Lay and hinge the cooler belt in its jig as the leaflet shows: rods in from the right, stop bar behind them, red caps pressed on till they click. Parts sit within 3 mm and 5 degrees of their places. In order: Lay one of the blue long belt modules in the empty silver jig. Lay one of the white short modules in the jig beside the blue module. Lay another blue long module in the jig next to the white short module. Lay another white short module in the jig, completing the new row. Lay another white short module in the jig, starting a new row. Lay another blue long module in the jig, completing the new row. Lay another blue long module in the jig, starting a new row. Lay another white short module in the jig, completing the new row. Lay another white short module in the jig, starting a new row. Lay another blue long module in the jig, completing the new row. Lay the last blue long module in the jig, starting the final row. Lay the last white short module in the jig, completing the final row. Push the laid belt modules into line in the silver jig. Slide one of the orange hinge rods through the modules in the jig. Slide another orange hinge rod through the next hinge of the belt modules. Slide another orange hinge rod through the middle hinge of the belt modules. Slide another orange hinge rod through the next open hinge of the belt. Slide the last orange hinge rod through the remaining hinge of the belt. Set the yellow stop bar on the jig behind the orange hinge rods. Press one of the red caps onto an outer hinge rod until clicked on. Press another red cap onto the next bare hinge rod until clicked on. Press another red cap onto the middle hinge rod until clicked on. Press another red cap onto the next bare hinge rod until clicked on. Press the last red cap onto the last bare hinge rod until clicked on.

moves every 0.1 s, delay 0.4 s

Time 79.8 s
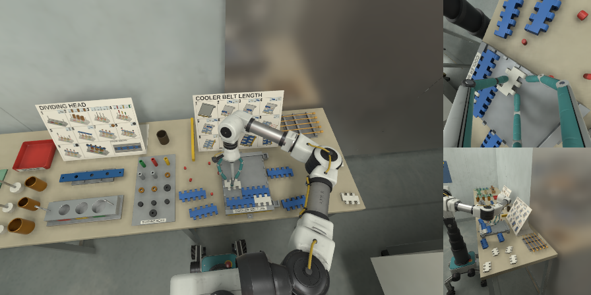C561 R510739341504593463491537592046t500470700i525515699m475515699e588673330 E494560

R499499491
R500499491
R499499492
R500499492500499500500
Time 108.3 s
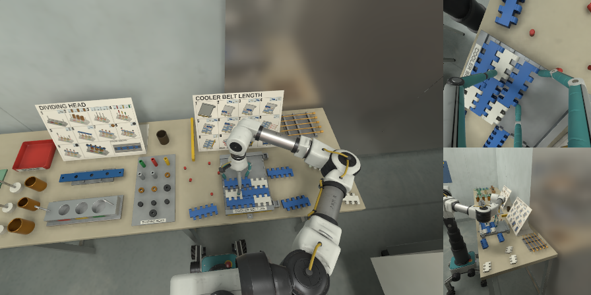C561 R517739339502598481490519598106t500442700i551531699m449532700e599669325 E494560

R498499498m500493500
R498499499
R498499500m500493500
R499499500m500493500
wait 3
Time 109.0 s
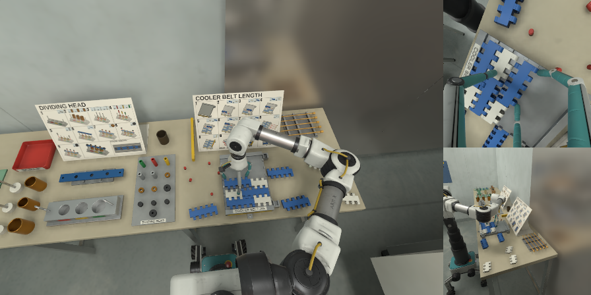C561 R517739339502598481490519598104t500442700i550529699m449529700e599669325 E494560

Ri501499501m501496500
hold
R499499498499500500500m502497500
R499499497i501500500
R498499496
Rm502497500
R499499495
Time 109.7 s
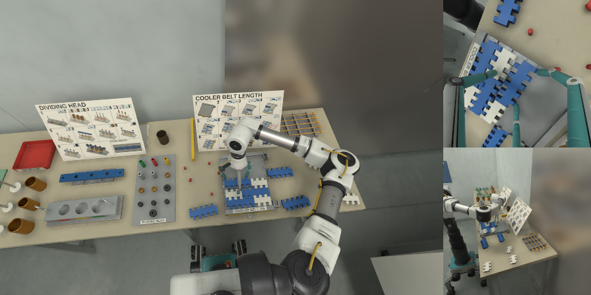C561 R517739340502598481490519598104t500442700i551528700m448528700e599669325 E494560

R500499495
R502499495i501499499m502496499
R501499495
R500499493
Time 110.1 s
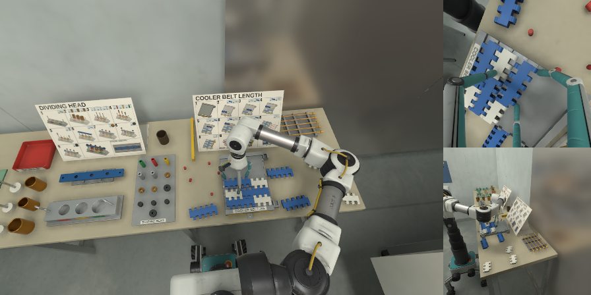C561 R516739340502598481490519598104t500442700i550529700m449529700e599669325 E494560

R499499491
R499499490m500494501
R500499499i499495500m500492501
R500499501m500489501
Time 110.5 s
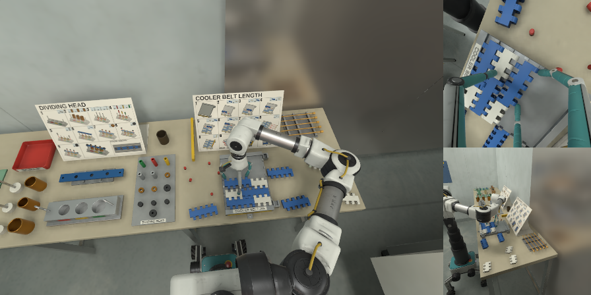C561 R517739339502598481490519598106t500442700i552531699m450531699e600669324 E494560

Ri498492501m501488501
Rm500490501
Rm500491500
Ri498494500
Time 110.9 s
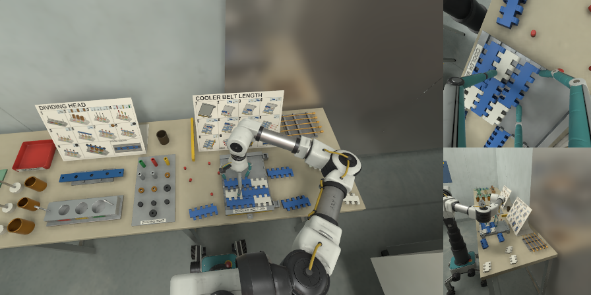C561 R517739338502598481490519598107t500442700i552533699m449533699e600669324 E494560

R500499497
R500499498
R500499499i497495500
R499499500
R499499500
Rm499494500
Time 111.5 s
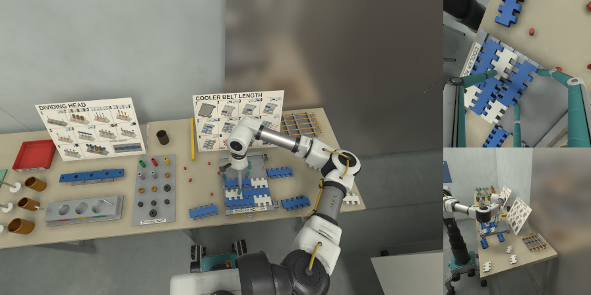C561 R517739339502598481490519598105t500442700i552529700m450529700e600669324 E494560

hold
Ri497498500m499496500
Rm499497500
Ri498499500m499498500
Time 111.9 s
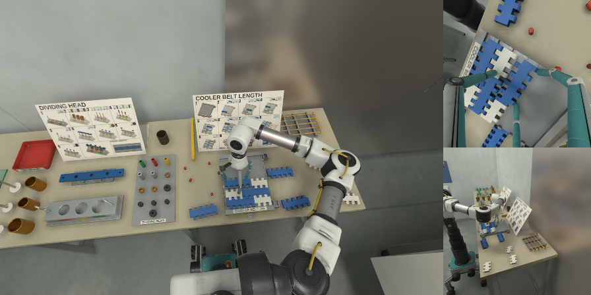C561 R517739340502598481490519598103t500442700i551527700m450527700e599669325 E494560

hold
Ri498500500m499499500
hold
Ri499500500m499499500
R500499497
R500499496m499499500
R501499495m499500500
R501498495i500499500
R500498495
R499499495i500498500
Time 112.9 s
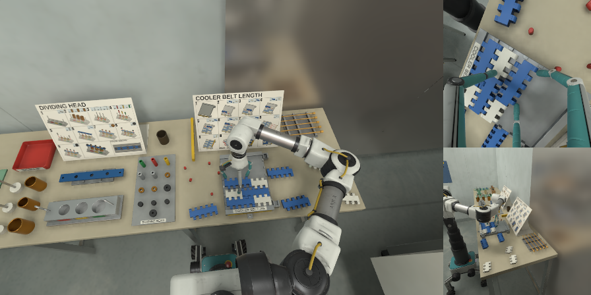C561 R517739340502598480490520598103t500442700i550529700m450528700e600669325 E494560

R498499495m497497499
R498499494i500496500m497496499
R498499492m497495500
R499499491i500495500m498494500
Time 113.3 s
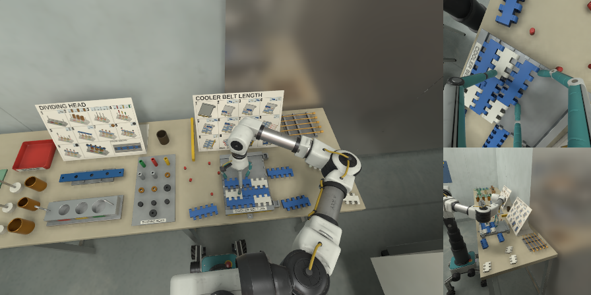C561 R518739339502598481490519598105t500442700i551531699m450531700e600669324 E494560

R499499499i500494500m498492500
hold
Ri500492500m498489500
Rm499491501
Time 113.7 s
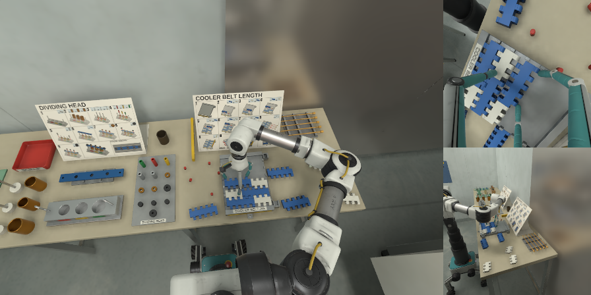C561 R517739338502598481490519598107t500442700i550532699m449534699e600669324 E494560

Ri501494500m499491501
hold
R498499497
R497499500
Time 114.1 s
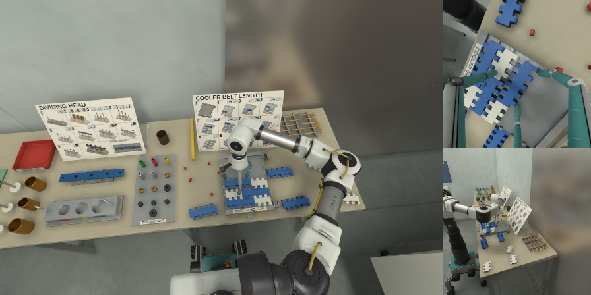C561 R517739339502598481490519598105t500442700i550530699m449531699e600669324 E494560

R497499503
R498499506m499492500
R498498506
R498494504i501499501m501496500
R499490501i500503501m501499500
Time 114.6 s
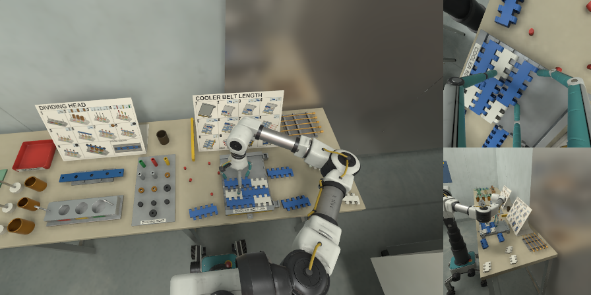C561 R517739340502598481490519598103t500442700i550527699m448528700e599669325 E494560

R500486498i499504500m501504500
R502485493t500504500i494501500m506503500
R504487486t500510500i490496500m511500500
R505490480501499500500t500512500i490495500m511497500
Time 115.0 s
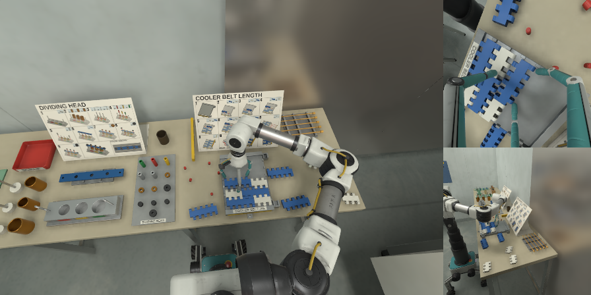C561 R516738342502598480490520598102t500442700i552526700m448522700e598669326 E494560

R507494476t500501500i499500500m502501500
R507497475t500505499i493496499m507496499
R506501478t500504500i496498500m503498500
R504503482t500504500m504497500
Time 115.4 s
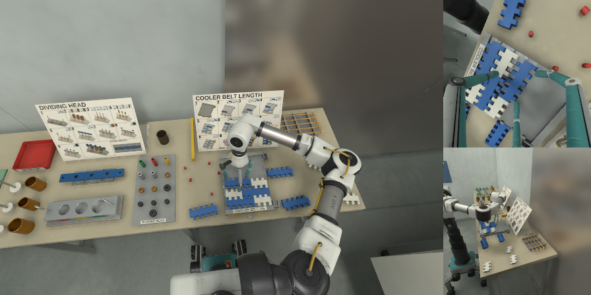C561 R518734338502598481490519598085t500451700i542524700m458524700e600667324 E494560

R502504489m500500501
R501504494t500501500m500501500
hold
hold
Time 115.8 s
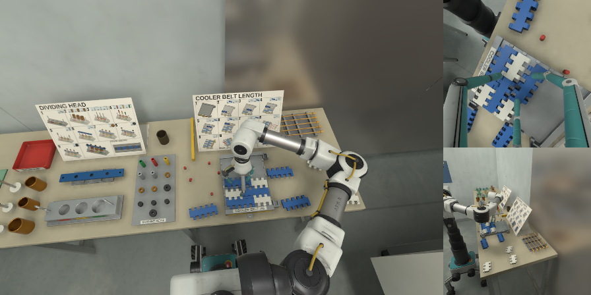C561 R520734332502598481489519598075t500455699i538522700m462521700e604668322 E494560

hold
hold
R499502499
R499504499
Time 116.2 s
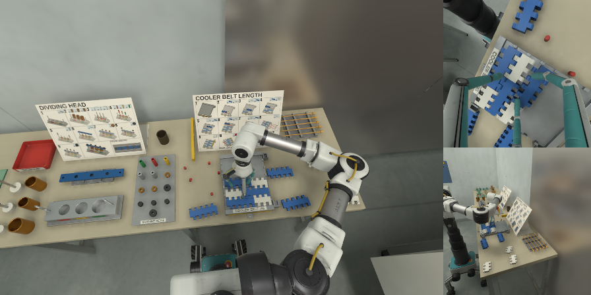C561 R520735330502598481489519598075t500456699i538522700m462522700e604668322 E494560

R499505499501501500500
R499504499
R499503500
R499502502
R498502505
R498501506m499501501
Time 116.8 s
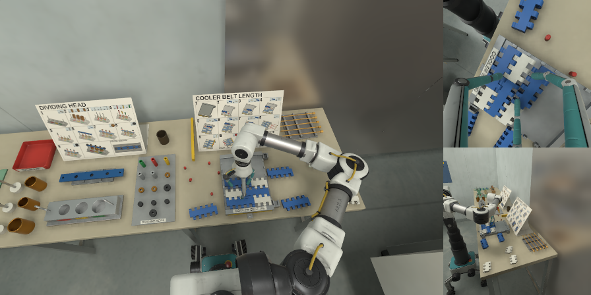C561 R520737330502598481490519598075t500456699i538522700m463522699e604669321 E494560

R498501506i500502500
R498501506m499504501
hold
Ri501502499m498506501
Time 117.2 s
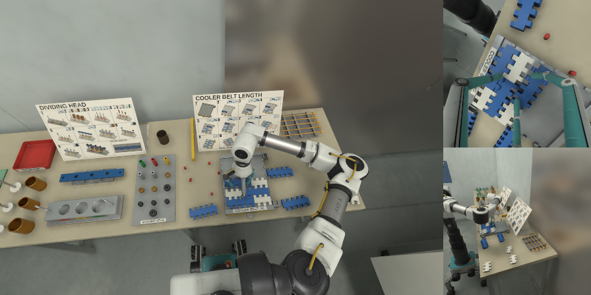C560 R520737332502598482490518598073t500456699i538520700m463519699e604669322 E494560

Rm498507501
Ri501501500
Rm498507501
Ri500499500
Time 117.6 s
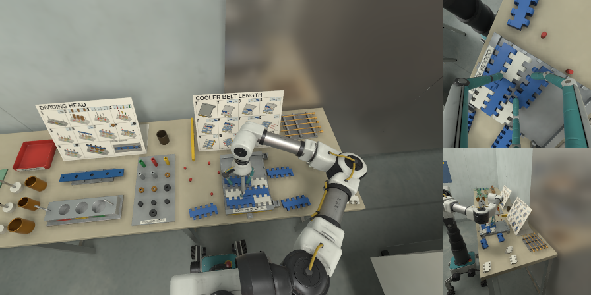C560 R520737333502598482490518598073t500456699i537521700m463518699e603669322 E494560

Ri499499500m498507501
Rm498506502
R499500500m498507502
R499498500
R499496500m497507501
R500493499
R500492499
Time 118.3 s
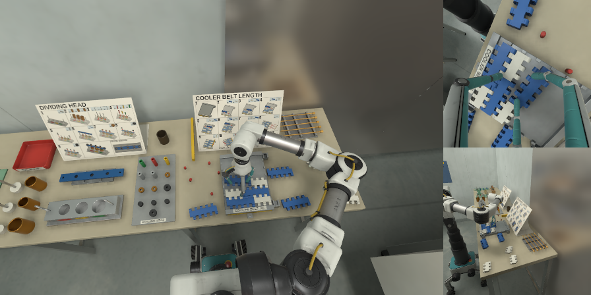C560 R520737334502598482490518598074t500456699i538522699m463521699e603669323 E494560

R499493498m501497499
Rm502495499
Rm502495499
R499498499
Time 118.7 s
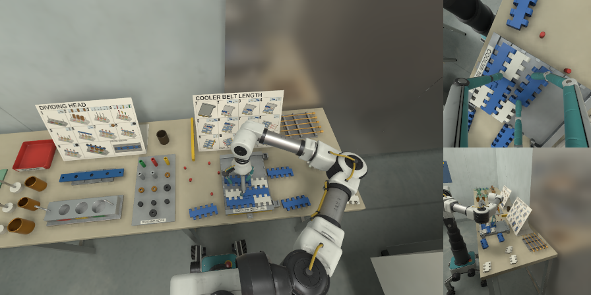C561 R520735333502598482490518598078t500456699i538522699m460528700e604668322 E494560

hold
hold
hold
R498498503t500497500i503502500m497501500
R497497509t500492500i508504500m493504500
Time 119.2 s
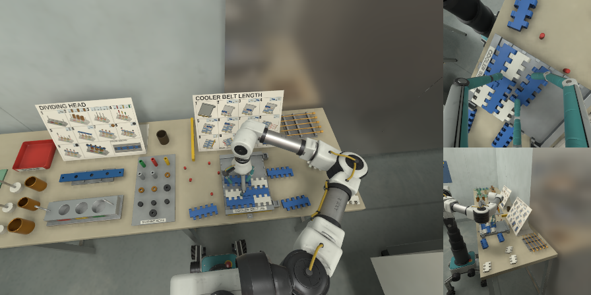C561 R520734333502598482490518598075t500456699i538522699m462522699e603668322 E494560

R494497520t500486500i512507500m488507500
R492498528499499499500i510506500m490506500
R491500530
R492504526t500498500
R495508516
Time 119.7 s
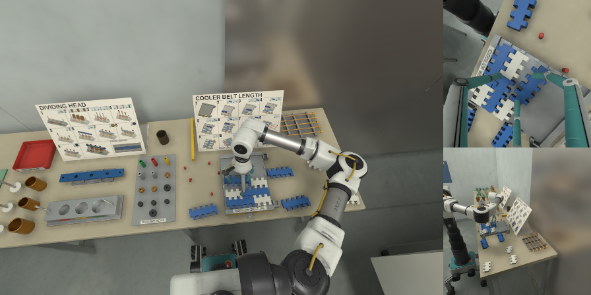C561 R520734335502598482490518598086t500450700i543524699m458525699e602668323 E494560

R497512506
R498512500e503503498
R499510498
R499506498
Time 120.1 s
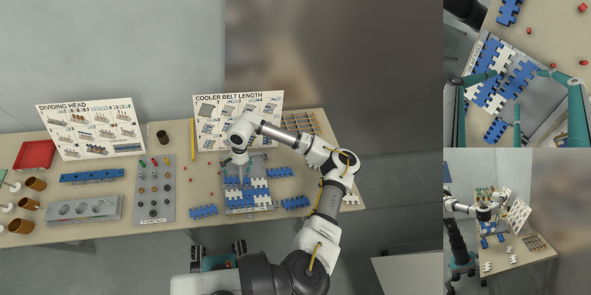C561 R517735344503598480489520597104t500442700i550529699m450529699e597668326 E494560

hold
hold
hold
hold
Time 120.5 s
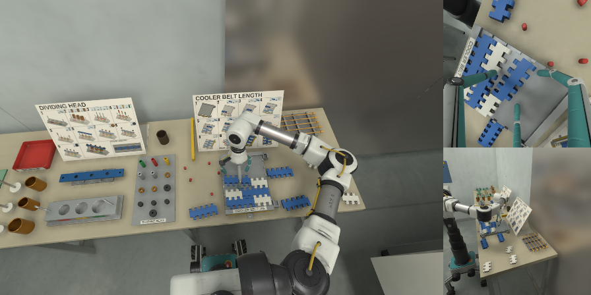C561 R517739345503598481489519598104t500441700i550529699m450529699e597669326 E494560

R499499497500501500500
R499499495
R499499493
R499499493
R498499492500499500500
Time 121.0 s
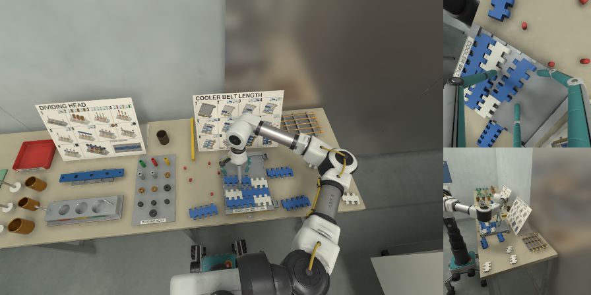C561 R517739345503598481490519598104t500441700i550529699m450529699e597669326 E494560

R498499492
R498499492
R499499492
R499499494
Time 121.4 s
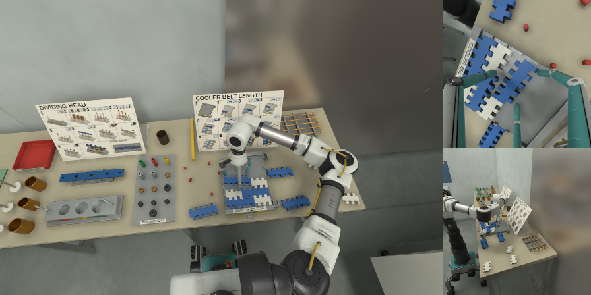C561 R517739343502598481490519598104t500441700i550529699m450529699e598669326 E494560

R499499495500501500500
R499499495
R499499494
R499499493
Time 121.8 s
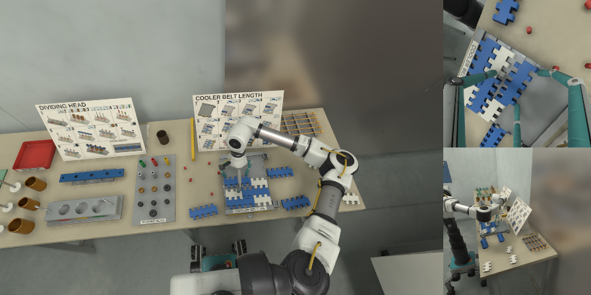C561 R517739341502598481489519598104t500441700i551529699m450529699e598669325 E494560

R500499492
R500499492
R500499492
R499498493
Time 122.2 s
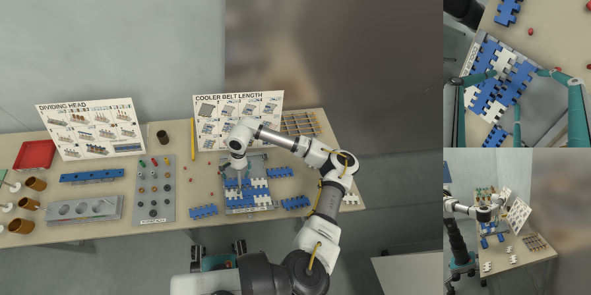C561 R517739340502598481490519598104t500441700i551529699m450529699e599670325 E494560

hold
R499499497
hold
hold
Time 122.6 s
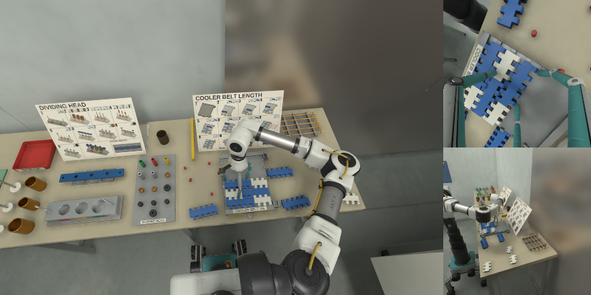C561 R517739337502598481490519598104t500441700i551529699m450529699e600670325 E494560

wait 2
R499499500
R499498502
R499495502
R498492501
R496487497
R492484493t500497500i502501500m497501500
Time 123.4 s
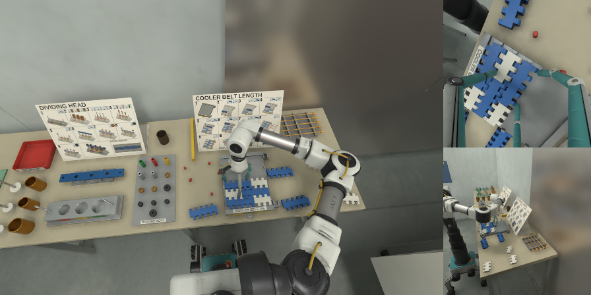C561 R517740337502598481490519598104t500441700i551529699m450529699e600670325 E494560

R483484483501501500500t500492500i507504500m493504500
R475487474501502500500t500487500i512507500m488507500
R466492464t500484500i515508500m486508500
R461495458500502500500t500483500i515508500m485509500
